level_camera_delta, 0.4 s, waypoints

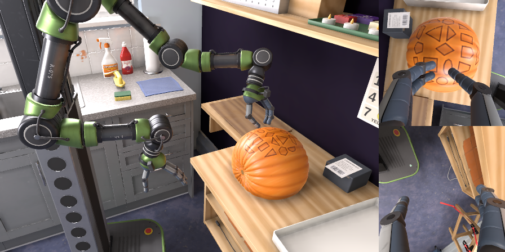R -97 711 771, 31 95 -2, 95 -31 0, 126, tips 0 -75 146, 12 74 147, -12 74 147. L 274 549 935, 30 90 -31, -90 16 -41, 24, tips 0 21 146, 12 -20 147, -12 -20 146. Base. Camera 778, 0 52 86, 100 1 0

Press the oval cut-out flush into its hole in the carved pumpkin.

R500500500500500500500i500500500m500500500 L511518498506498501499t500500500i500501500m500500500 B500500501
